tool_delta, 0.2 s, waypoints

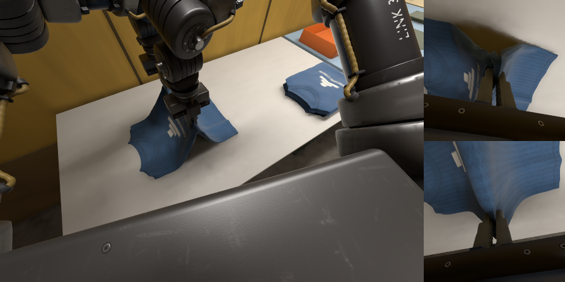R -65 369 282, 0 100 0, 86 0 51, 7. L -173 369 463, 0 100 0, 86 0 51, 8. Base. Head -15 60. Camera 1351, 0 87 50, 100 0 0

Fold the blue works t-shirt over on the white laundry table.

R500474440501500500497 L501473440501499500497 B500500500
